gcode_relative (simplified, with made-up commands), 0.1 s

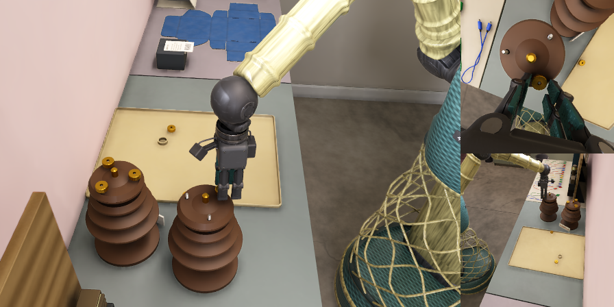R 850 -121 1065, 0 0 -100, -37 -93 0, 33. Base. Camera 1189 420 1765, -39 -62 -69, -87 49 5

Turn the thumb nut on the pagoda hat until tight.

G91 G1 X-0.3 Y-2.6 Z-0.3 A0.0 B0.0 C12.7 S33.4
